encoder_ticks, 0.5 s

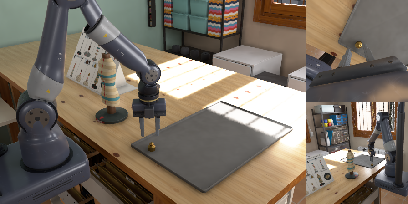R joints 23 27 109 1 44 -74, 382 -134 73, 0 1 -100, 77 -64 -1, 39. Torso joints 589. Base. Camera -228 -888 647, 58 69 -43, 76 -65 -3
2308,2357,3292,2055,2547,1209,39,589,0,0,2048

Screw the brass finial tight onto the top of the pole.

2320,2379,3293,2050,2521,1200,39,589,0,0,2048
